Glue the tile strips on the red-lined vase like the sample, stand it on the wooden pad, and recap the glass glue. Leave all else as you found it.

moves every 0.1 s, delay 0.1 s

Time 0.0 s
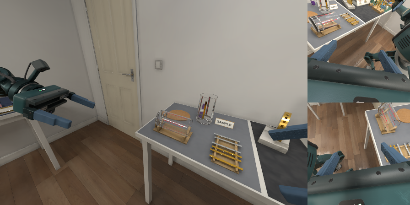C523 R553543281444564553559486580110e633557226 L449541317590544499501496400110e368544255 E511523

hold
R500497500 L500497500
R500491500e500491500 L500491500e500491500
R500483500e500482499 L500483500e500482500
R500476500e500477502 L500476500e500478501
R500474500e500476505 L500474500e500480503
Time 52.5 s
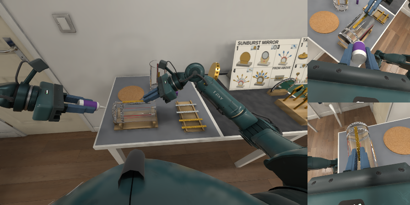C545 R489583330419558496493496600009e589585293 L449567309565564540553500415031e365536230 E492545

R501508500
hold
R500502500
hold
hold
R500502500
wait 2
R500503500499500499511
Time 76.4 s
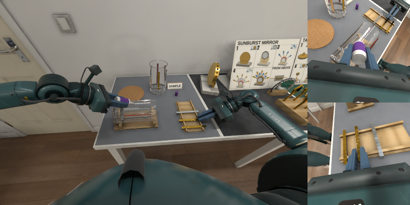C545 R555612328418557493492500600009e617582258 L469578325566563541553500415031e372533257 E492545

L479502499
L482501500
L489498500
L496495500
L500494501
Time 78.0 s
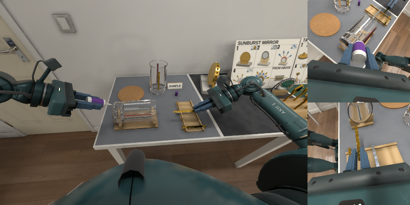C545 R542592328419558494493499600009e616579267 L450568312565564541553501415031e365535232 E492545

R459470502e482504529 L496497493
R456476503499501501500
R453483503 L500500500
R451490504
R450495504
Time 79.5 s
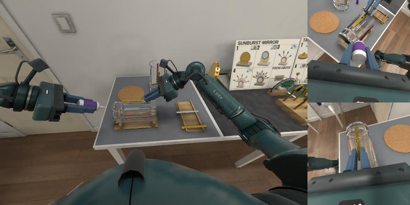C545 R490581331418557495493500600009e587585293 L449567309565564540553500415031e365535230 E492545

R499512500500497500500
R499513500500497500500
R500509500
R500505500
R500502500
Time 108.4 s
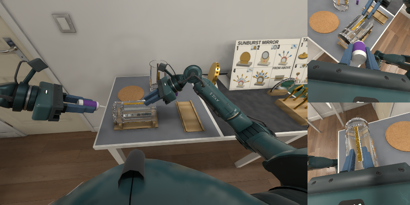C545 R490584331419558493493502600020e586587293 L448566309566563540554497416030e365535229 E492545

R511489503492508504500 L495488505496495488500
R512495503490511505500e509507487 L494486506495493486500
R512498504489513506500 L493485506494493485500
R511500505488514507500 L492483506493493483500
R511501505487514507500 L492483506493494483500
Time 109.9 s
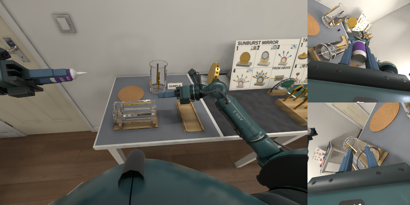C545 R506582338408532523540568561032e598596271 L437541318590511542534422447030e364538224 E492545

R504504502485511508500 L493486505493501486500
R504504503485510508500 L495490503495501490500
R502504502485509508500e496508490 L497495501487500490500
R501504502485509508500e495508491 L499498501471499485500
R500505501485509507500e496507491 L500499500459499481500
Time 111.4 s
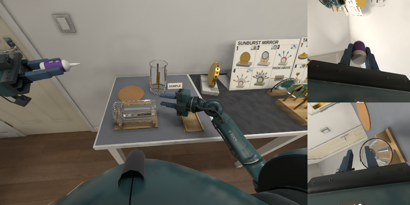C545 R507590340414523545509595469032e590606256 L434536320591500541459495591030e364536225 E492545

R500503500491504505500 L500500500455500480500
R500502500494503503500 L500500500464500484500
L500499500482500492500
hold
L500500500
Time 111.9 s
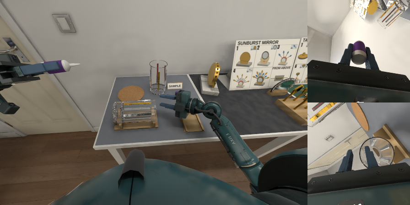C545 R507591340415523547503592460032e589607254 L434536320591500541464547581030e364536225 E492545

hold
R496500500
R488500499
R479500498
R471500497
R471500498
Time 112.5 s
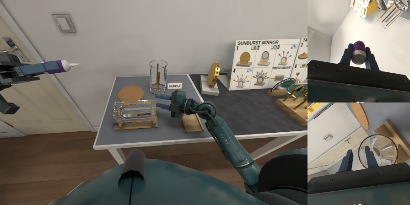C545 R499591339415523547503592461032e583609256 L434536320591500541464547581030e364536225 E492545

R476500498
R484500499
hold
hold
hold
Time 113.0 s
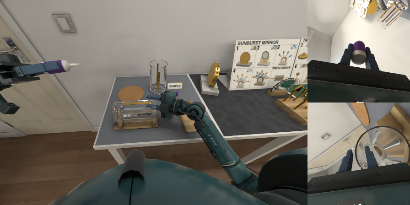C545 R491591338415523547503592461032e577611258 L434536320591500541464547581030e364536225 E492545

R500500500500500500468
hold
hold
hold
hold
hold
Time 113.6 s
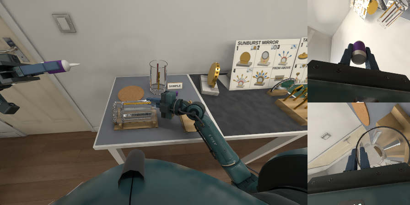C545 R491591339415523547503592461008e577611258 L434536320591500541464547581030e364536225 E492545

hold
hold
R500492499500499500500 L500500500482500491500
R499482499501499499500 L500500500463500482500
R497466499503497498500 L500500500455500479500
R495456501505496498500 L500499499458500481500
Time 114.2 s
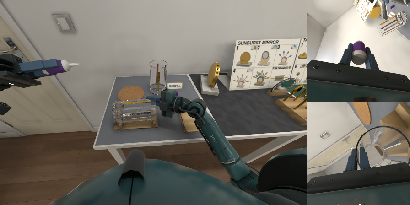C545 R491585338415526546508593463009e577610263 L434536320591500541477582553030e364536225 E492545

R492455502507494497500 L500499499473500488500
R489461504508492495500 L500500500490500495500
R487470505508491493500
R487477506509492493500
R487482506509491493500
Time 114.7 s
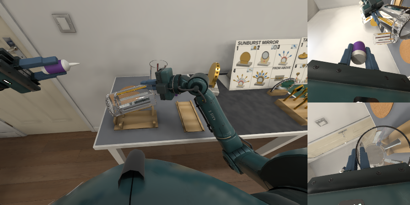C545 R485567341413532537526594479008e574600283 L434536320591500541486594531030e364536225 E492545

R488484506508491493500
R488485506508491493500
R487485506509491493500
R488486506508491494500
R489487506508491493500
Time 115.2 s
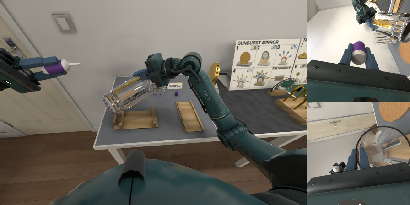C545 R478560344413541528543590500008e570589297 L434536320591500541486594531030e364536225 E492545

R489488506509491492500
R489488507509491492500
R488490508508491493500
R489492508508491493500
R489494508508492492500
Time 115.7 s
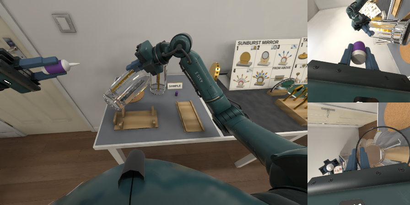C545 R472556348417552520556580523008e565577307 L434536320591500541486594531030e364536225 E492545

R490494508508492492500
R490495509509491492500
R490497509509491491500
R490498509508491491500
R491499510508491492500
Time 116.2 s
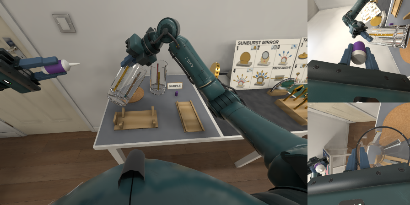C545 R466554353424563516563563545008e558565312 L434536320591500541486594531030e364536225 E492545

R491501511509491492500
R491502511509491491500
R491504511509491491500
R492505511508491491500
R492506512508491491500
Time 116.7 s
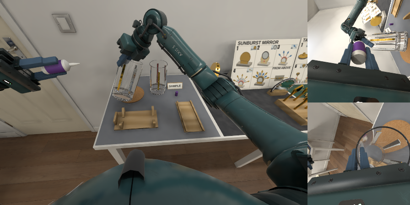C545 R462557360434573515562543565008e551556315 L434536320591500541486594531030e364536225 E492545

R491506512509491491500
R492507512509491491500
R492507512509491491500
R493508512509491491500
R493510512510491490500
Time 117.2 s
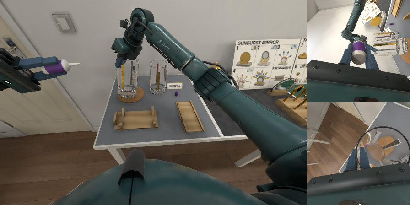C545 R457562366444581517555521581008e542549315 L434536320591500541486594531030e364536225 E492545

R494514512509492490500
R495517511509492491500
R497517509507493493500
R498513506505495495500
R499506503503498497500
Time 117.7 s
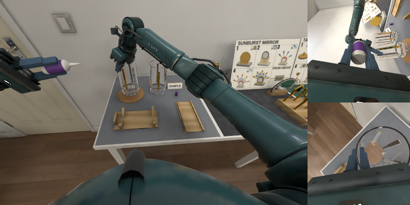C545 R454571372453586521545502589008e535546314 L434536320591500541486594531030e364536225 E492545

hold
R501497499501500499500
R501498499501500498500
hold
R500498500502500499500
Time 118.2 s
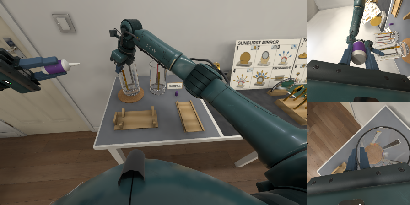C545 R454572372455587522544501590008e535546314 L434536320591500541486594531030e364536225 E492545

hold
hold
R500502500501500501500
R500506500502500503500
R500509501503500503500
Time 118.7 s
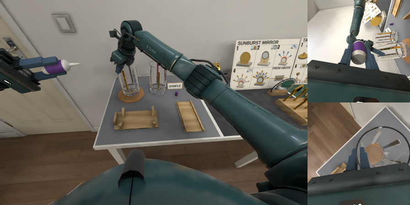C545 R454573372453585523544500590008e536548314 L434536320591500541486594531030e364536225 E492545

R500510500502500503500
R500509500501500501500
R500506500
R500502500
hold
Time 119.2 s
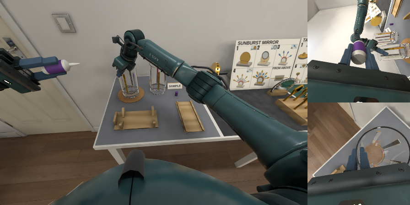C545 R454578372451584525544500590008e538552314 L434536320591500541486594531030e364536225 E492545

hold
R500502500500500500522
hold
L500500500
hold
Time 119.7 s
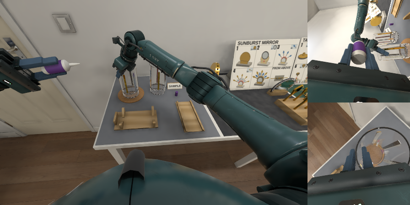C545 R454578372451583525544500590027e538552314 L434536320591500541486594531030e364536225 E492545

hold
hold
R500499500
R500491500
R501481500500500500510
R503467500
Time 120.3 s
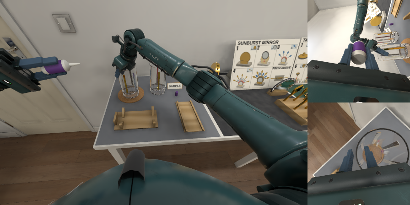C545 R454574372451583525544500590030e538550315 L434536320591500541486594531030e364536225 E492545

R509461499500499501500
R527469500501498503500e524499504
R546484501502498505500
R556494502502498506500
R556495501502498506500
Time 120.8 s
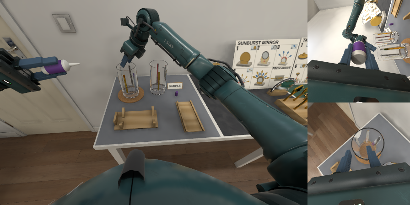C545 R471561373445579525542500591040e553550316 L434536320591500541486594531030e364536225 E492545

R555495500502497506500
R555495500503497506500
R556496500503498506500
R555496500502498505500
R555495501502497505500
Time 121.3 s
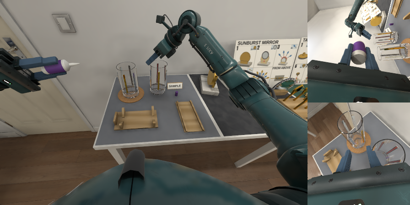C545 R500558373436572527538500592040e579558311 L434536320591500541486594531030e364536225 E492545

R555494501502497506500
R555495500502497506500e532509482
R555496500502497506500
R553503501502498505500
R552511501502498505500
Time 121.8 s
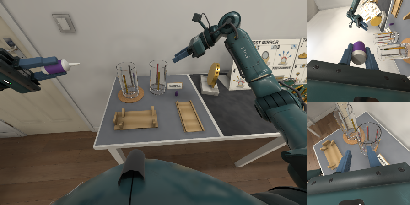C545 R529557373427563526534500594040e596562301 L434536320591500541486594531030e364536225 E492545

R544524501502498505500
R535537502502498504500
R519548503501499502500
R508553503500500501500
R500556502
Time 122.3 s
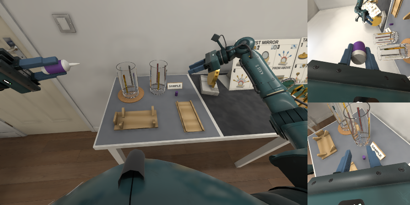C545 R545577374422558526531500595040e604571291 L434536320591500541486594531030e364536225 E492545

R497556502
R496554502
R497550502
R497539502
R498526501
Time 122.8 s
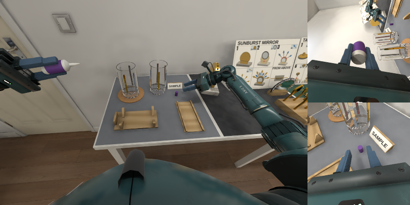C545 R543604375422558525531500595040e600580287 L434536320591500541486594531030e364536225 E492545

R499512500
hold
hold
hold
R496503502
R490508505
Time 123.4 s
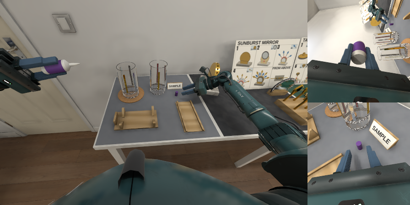C545 R542607375422558526531500595040e599581287 L434536320591500541486594531030e364536225 E492545

R484513507
R480515507
R482514506
R487510505
R493505503
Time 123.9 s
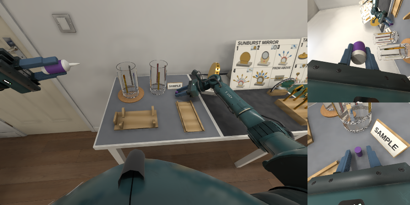C545 R534614378422558525531500595040e593584291 L434536320591500541486594531030e364536225 E492545

hold
hold
R500500499500500500460
hold
hold
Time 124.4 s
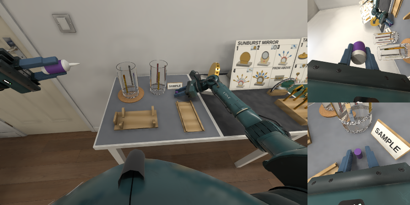C545 R533614378422558526531500595025e592584291 L434536320591500541486594531030e364536225 E492545

hold
hold
hold
R500499500e498503500
R500492500
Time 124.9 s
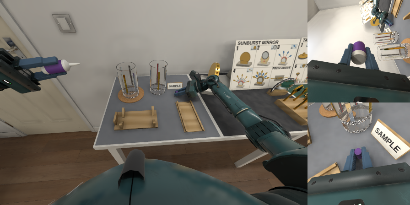C545 R533614378423558526531500595016e592584291 L434536320591500541486594531030e364536225 E492545

R499482500499500501500
R500469500497502505500
R499462499493503509500
R499461499490504512500
R499462499488504514500
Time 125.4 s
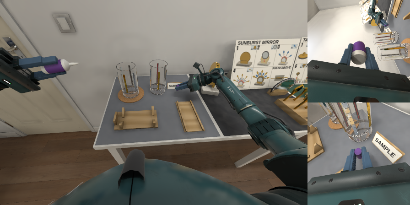C545 R533598378417551524535512593016e594581292 L434536320591500541486594531030e364536225 E492545

R499464499488505514500
R499464500488505514500
R498464499488505514500
R498464499488505515500
R499463500489505515500
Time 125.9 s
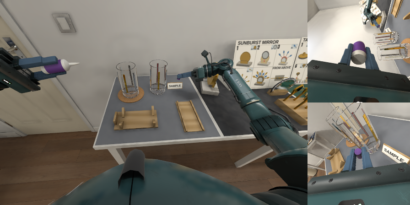C545 R532579378409533523536542583016e595579293 L434536320591500541486594531030e364536225 E492545

R498464499489505514500 L501500500
R496464498488505514500 L508500503
R494466496488505514500e498504498 L518500508e501491513
R491468494488505515500 L531500515
R486470491488505515500 L542499519
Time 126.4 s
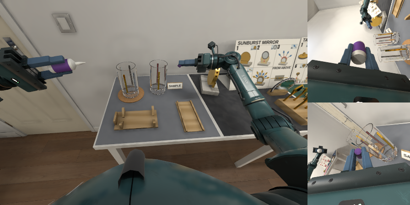C545 R529560376405514527529567568016e595579293 L441536323591499541487594532030e365533231 E492545

R480473487488504514500 L547501521
R474474483488505514500 L546500521
R467479478489505514500 L536500516
R461482474489505514500 L524500511
R457485471489504513500 L512499505
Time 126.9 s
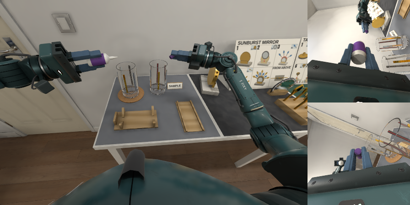C545 R514548367406496535515586549016e594585288 L462536332591500541486594531030e369529249 E492545

R456487471489504512500
R457488471490504512500e495505498
R457488471490504512500e488508501
R458488471490504512500e474517501
R461488473490504512500
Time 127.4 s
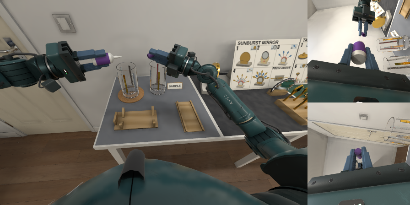C545 R491541351412484544498595532016e589590287 L463536333591500541486594531030e369529249 E492545

R470491480492503509500
R481494488495502506500
R492498495498501503500
R498500498499501501500
hold
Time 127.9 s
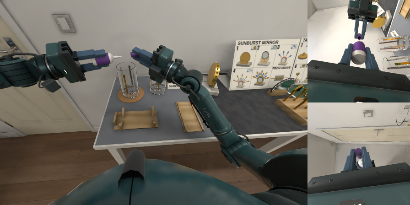C545 R481538345415479549489596524016e573599285 L463536333591500541486594531030e369530249 E492545

hold
R500500501 L505501503
L510501506
L516501509
L520500510
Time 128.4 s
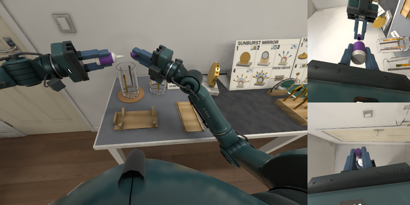C545 R481538345415479549490597524016e573599285 L467536335591500541487594531030e371530253 E492545

L520500509
L517500508
L513500506
L510500504503500502500
R500500500497500499500 L505500502520500509500
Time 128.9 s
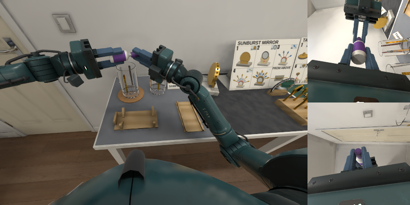C545 R481538345415479549490597524016e573599285 L475536339591500541486593533030e374530261 E492545

R500500500494500497500 L502499500538500517500
R499502499493499496500 L500500499547500522500
R499501499494499496500 L500500499548500523500
R500501500494500496500 L501500499548500524500
R500501500493500495500 L501500499548500523500
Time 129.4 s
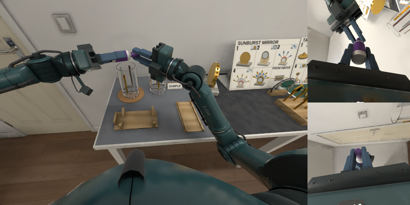C545 R481538345414489550494599512016e570599287 L475536338591499541462531587030e374537261 E492545

R500501500493500495500 L501501499548500523500
R500501500493501495500 L501501500548499524500
R500501500494501496500 L500501500548499524500
R500501500494501495500 L500501500548499523500
R500501501494501495500 L500502500548499523500
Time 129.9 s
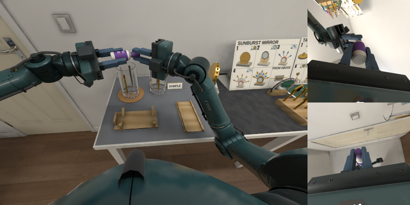C545 R481539345414501551500600499016e569596291 L476536338592499539468438572030e374545262 E492545

R500501500493501496500 L501501500548498523500
R500501500493501496500 L501502500548498523500
R500501500493501496500 L500502500548499522500
R500501500493501496500 L500502501548499522500
R500500500493501497500 L500501501548499522500
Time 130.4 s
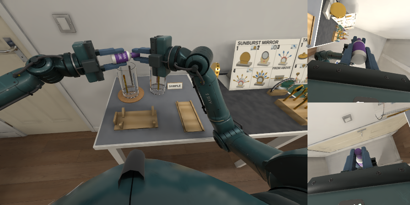C545 R482539345414514550508599486016e568592295 L476537338592499540503400491030e376553262 E492545

R500500500493501497500 L500501501548499522500
R500500500493501497500 L500501501548499522500
R500500500493501497500 L500501501548500522500
R500500500493501498500 L500501501549500522500
R500500500493500498500 L500501501549500521500
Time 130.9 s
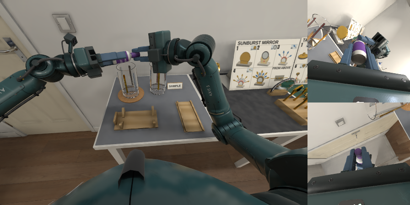C545 R482540345416526548514595473016e566587300 L476537338591501540536453419030e378561262 E492545

R500500499493500498500 L500501501549500521500
R500500499492500498500 L500500501549500521500
R500499499492500498500 L500500501548501521500
R500500499492500498500 L500500502548501522500
R500500499493499498500 L500500501548501522500
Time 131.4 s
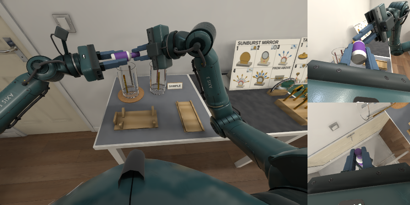C545 R482540345419537545519590460016e564582303 L475537339591500541536548420030e383569263 E492545

R500500499493499498500 L500500501548501521500
R500500499492499498500 L500499500549501522500e508512502
R500500499492499497500 L500499500549501522500
R500500499493499497500 L500499500545501521500
L499500499529501514500
